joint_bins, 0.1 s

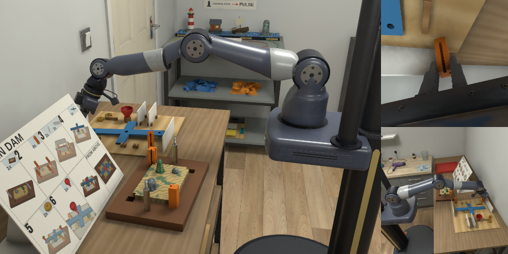R joints -5 84 16 16 55 -34, 831 119 916, 39 26 -88, -54 84 1, 21. Torso joints 585. Base. Camera 161 1254 1492, 20 -89 -42, -97 -22 1

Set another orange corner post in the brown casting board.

128 126 129 128 129 128 1 128 128 128 128
